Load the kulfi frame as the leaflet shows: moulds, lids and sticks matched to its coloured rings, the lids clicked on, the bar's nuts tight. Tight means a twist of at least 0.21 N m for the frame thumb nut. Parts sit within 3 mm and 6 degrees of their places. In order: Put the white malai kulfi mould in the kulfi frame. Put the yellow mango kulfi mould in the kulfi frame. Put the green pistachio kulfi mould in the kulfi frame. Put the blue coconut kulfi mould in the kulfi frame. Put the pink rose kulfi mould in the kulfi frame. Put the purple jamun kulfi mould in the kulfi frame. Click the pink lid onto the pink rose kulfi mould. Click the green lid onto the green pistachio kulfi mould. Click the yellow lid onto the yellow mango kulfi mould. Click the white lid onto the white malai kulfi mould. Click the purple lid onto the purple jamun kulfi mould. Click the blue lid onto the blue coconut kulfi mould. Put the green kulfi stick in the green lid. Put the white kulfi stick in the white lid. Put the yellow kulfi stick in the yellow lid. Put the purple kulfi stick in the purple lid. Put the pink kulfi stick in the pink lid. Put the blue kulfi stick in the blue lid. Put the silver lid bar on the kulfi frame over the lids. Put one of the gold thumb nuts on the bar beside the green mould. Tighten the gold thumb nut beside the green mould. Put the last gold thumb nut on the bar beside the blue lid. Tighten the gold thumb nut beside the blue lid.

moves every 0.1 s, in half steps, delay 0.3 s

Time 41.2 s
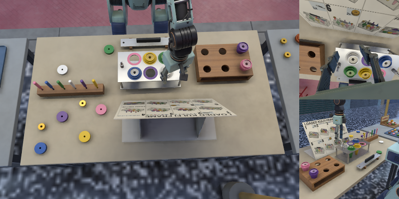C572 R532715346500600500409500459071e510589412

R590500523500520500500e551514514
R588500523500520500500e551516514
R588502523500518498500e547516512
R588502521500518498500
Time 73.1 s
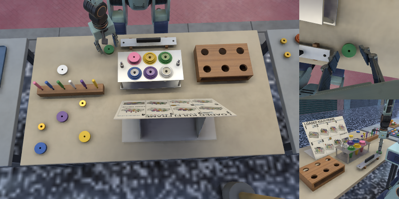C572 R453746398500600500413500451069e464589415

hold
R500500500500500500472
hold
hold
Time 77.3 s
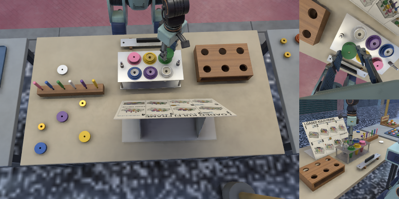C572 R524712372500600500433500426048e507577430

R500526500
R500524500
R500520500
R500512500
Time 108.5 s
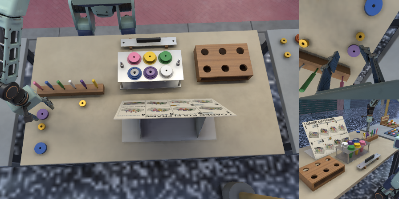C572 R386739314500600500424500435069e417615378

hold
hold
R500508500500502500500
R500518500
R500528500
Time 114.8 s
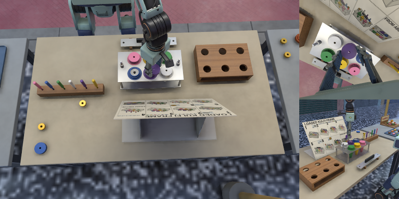C572 R509711353500600500436500423049e473585412

R487528511
R494524504
R498522502
R498522500
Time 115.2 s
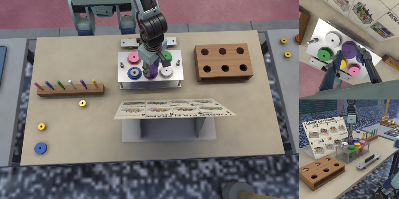C572 R506715355500600500436500423049e473585411

R500520500
R500518500
R500516500
R500514498
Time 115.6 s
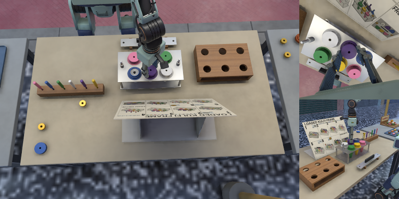C572 R505720356500600500436500423049e474587409

R500512498500500500500
hold
hold
R500512498500500500515
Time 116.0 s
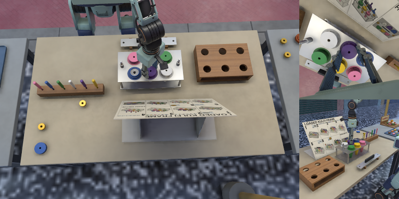C572 R505722356500600500436500423049e475588408

R500512498500500500512
hold
hold
hold
hold
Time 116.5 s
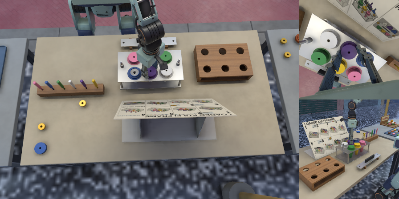C572 R505724356500600500436500423060e475589408

hold
hold
R500486500
R500470500
R494452496
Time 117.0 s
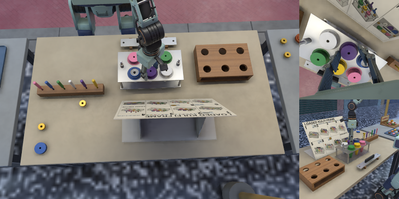C572 R505724356500600500436500423061e475589408

R483444489498504500508
R460462473498508498500
R437488459498514498500
R421508446498516498500e480504481
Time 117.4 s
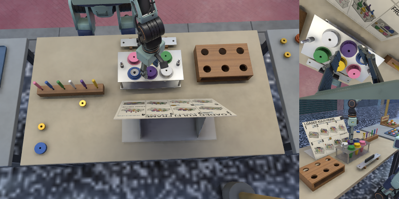C572 R504716355500600500436500423061e471584412

R415516443496518498500e480508474
R413520441494518498500
R413520441494518498500
R411520441496520498500
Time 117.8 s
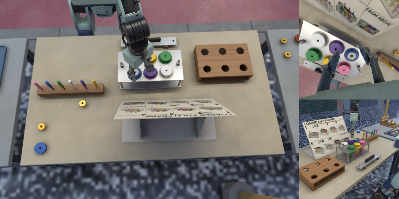C572 R492713347501600498429499429069e467584410

R411520441494520498500
R411520439494518498500
R415518441494518498500
R415518441494518498500
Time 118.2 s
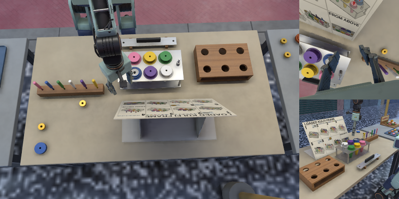C572 R473718334502600494420498440069e461587402

R411520439494520498500
R411520441494520496500
R411520441494518498500
R411518439494518498500
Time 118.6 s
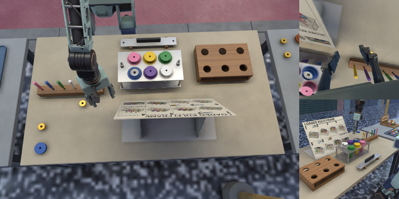C572 R453722321503599490412497452069e453592393

R411518439494518498500
R411520441494520498500
R413520441494520498500
R413520441494518498500e461552467
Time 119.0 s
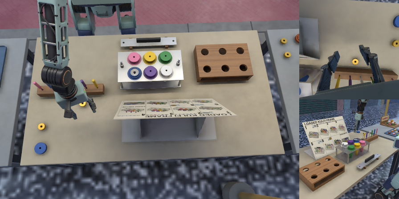C572 R434726308503599486406498466069e443600385

R411518441494518498500e461558469
R411518441494518498500
R413520441492520499500
R413520441492520499500
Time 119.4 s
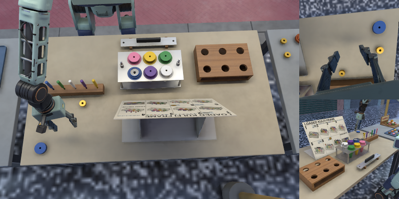C572 R414731295502598483402499479069e434611377

R421518446494516498500
R441512459496512498500
R462508475496508500500
R483502487
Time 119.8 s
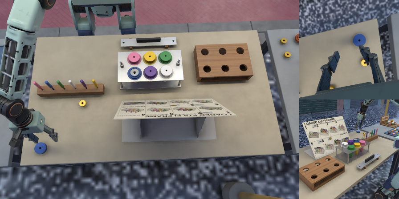C572 R395735283501598479400500494069e423627371

hold
R500500498498500500500
hold
R500502500
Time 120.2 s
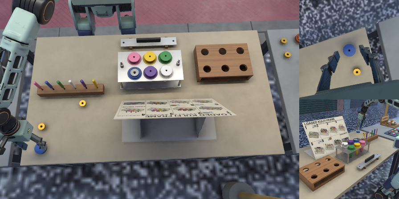C572 R385737277500597477400500500069e417638369

R502508500
R502516502
R504528502
R504534500
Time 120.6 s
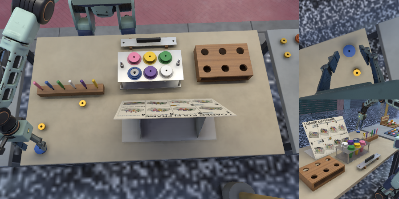C572 R385737276500597476400500500069e417638369

R502534498
R502530500
R500520500
R500512500
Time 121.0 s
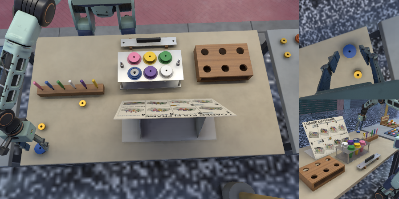C572 R386742277500597476400500500069e417641369

hold
hold
R500500500500500500472
hold
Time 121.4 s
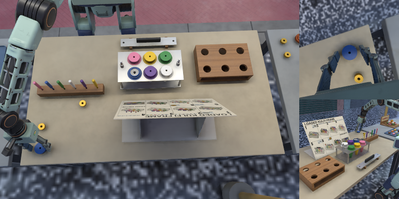C572 R386747277500597476400500500069e417644368

hold
hold
hold
hold
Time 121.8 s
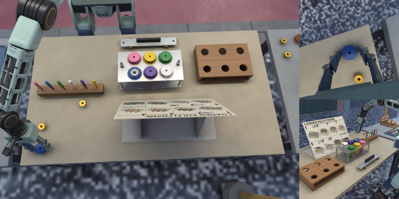C572 R386747277500597476400500500056e417644368

hold
hold
R500488500
R502474504
R519458515500496500500
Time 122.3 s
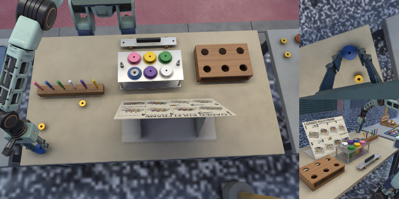C572 R386747277500597476400500500048e417644368

R538454529500490500500
R562456547500484500500
R577468562502480500500
R588474567502478500500
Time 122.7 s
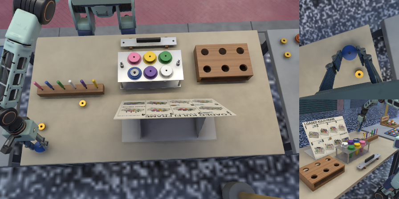C572 R389741279501597476400500498048e418638369

R590476567502476500500
R586476567502476500500
R588476569504476498500e535436537
R588476567504476498500e533442537
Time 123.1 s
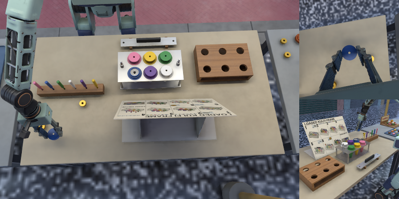C572 R406734291504597475401499483048e425616376

R587476565502476500500
R586476567502476500500
R586476569502478500500
R588476569502478500500
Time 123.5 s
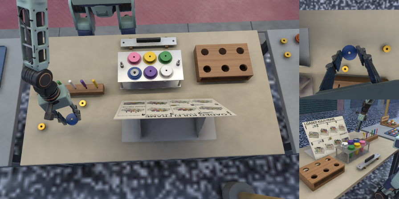C572 R425728306508597477406500465048e433601384

R588474567502476500500
R588474567502476500500
R585476565502476500500
R588476567502476500500
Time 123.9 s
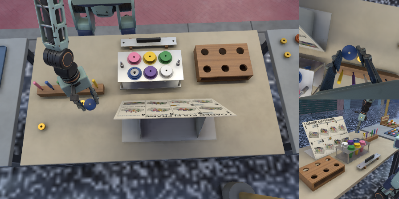C572 R444723321512597478414499450048e439590394

R588476567502476498500
R586476567502478498500
R583476566502478500500
R583476566500478500500
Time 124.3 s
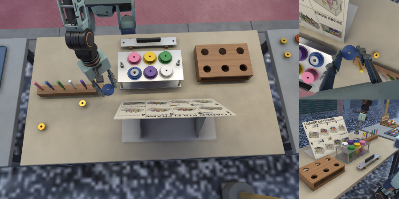C572 R463717335515597481424499435048e445583404

R577478560500478500500
R556484544502484500500
R536490527502490500500
R517494513
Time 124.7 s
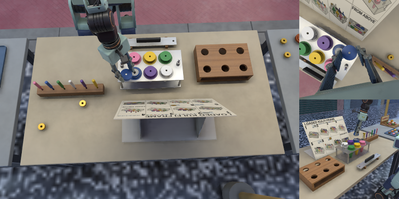C572 R482712350518597484436499423048e450577415

R504498504
hold
hold
R498510498
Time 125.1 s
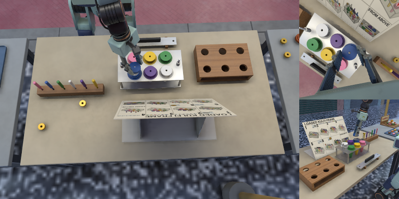C572 R489710355519597485441499419048e452575419

R498520498
R498530500
R496534500500500498500
R498532500
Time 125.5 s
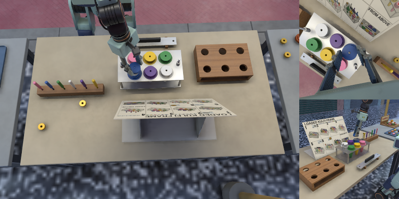C572 R488711355519597486441500419048e452576418

R500526500
R500524500
R500522500
R500520498
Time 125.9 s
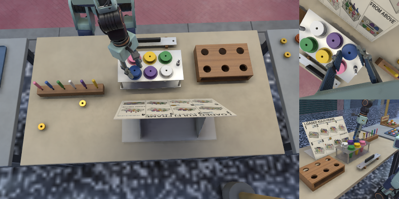C572 R488718355520597486441500419048e452578413

R502514498
R502512496
hold
hold
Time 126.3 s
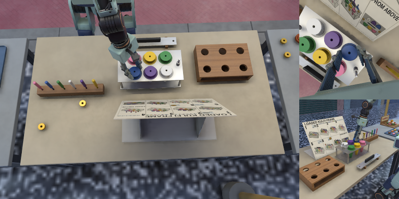C572 R488721355520597486441500419048e452580409

R502512496500500502515
R502512496500500502512
hold
hold
R500498502
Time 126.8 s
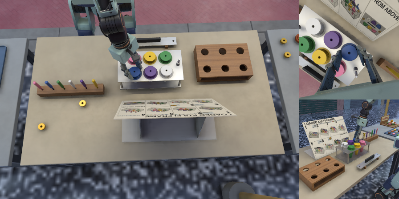C572 R488723355519597486441500419055e453580409

hold
hold
R500500500
hold
R500494500
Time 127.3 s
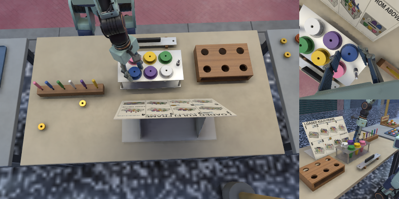C572 R488723355519597486441500419061e453581408

R500480500
R496462498
R490444499
R470446496502500502470
R441466491504500504500
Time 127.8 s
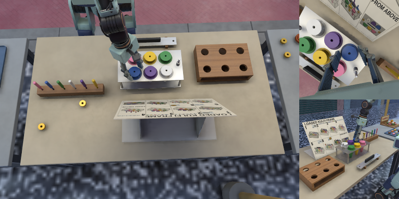C572 R488720355519597486441500419061e453580410

R419488486504500506500
R404502484506502506500e480502496
R400506484507502507500
R398508484505502508500
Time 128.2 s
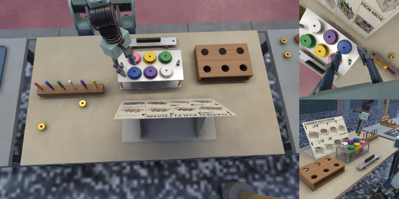C572 R479711353517598487441500419049e449576418

R396508484505502508500
R396508484505502508500
R400506482505502508500
R398508484507502509500
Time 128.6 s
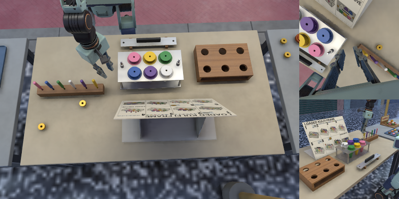C572 R453712350512599492440501420031e442577415

R398508484505500510500
R400508484505500508500
R400506484505502508500
R402506484505502508500
